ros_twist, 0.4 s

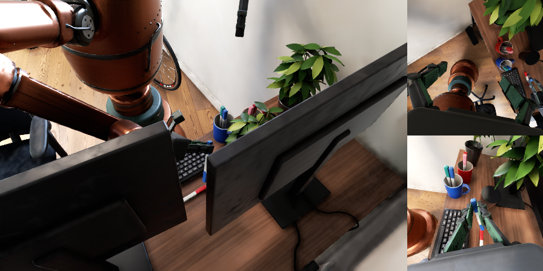R 473 -410 163, 56 47 -68, 81 -47 34, 14. L 515 -36 353, 0 -1 -100, 3 -100 1, 138. Camera 555 -810 822, -12 55 -82, 98 21 0

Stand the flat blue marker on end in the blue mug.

right_twist: {linear: {x: -0.014, y: 0.108, z: 0.108}, angular: {x: 0.69, y: 0.03, z: 0.00}}
right_gripper: {position: 0.000}
left_twist: {linear: {x: 0.000, y: 0.000, z: 0.000}, angular: {x: 0.00, y: 0.00, z: 0.00}}
left_gripper: {position: 0.138}
